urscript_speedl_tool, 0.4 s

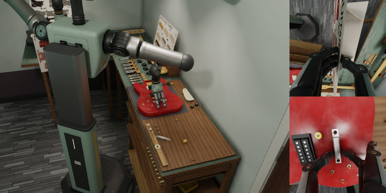R 116 1048 1417, 13 99 0, 25 -4 -97, 24, tips 0 -21 145, 23 85 143, 0 20 146, -23 85 143. L -600 721 1793, -3 100 7, -42 -8 91, 0, tips 0 9 144, 23 -6 146, 0 -6 146, -23 -6 146. Base. Camera 1122, 1 59 81, 100 -2 0

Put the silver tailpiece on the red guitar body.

speedl(in_tool([0.010, 0.002, -0.050, 0.00, 0.00, 0.00]), a=5) # right
rq_move(206) # right
set_thumb([0.000, 0.000, 0.000]) # right
set_index([0.000, 0.012, -0.011]) # right
set_middle([0.000, 0.000, 0.000]) # right
set_ring([0.000, 0.012, -0.011]) # right
speedl(in_tool([-0.001, 0.000, 0.000, 0.00, 0.00, 0.00]), a=5) # left
rq_move(255) # left
set_thumb([0.000, 0.000, 0.000]) # left
set_index([0.000, 0.000, 0.000]) # left
set_middle([0.000, 0.000, 0.000]) # left
set_ring([0.000, 0.000, 0.000]) # left
set_base([0.000, 0.000, 0.000])
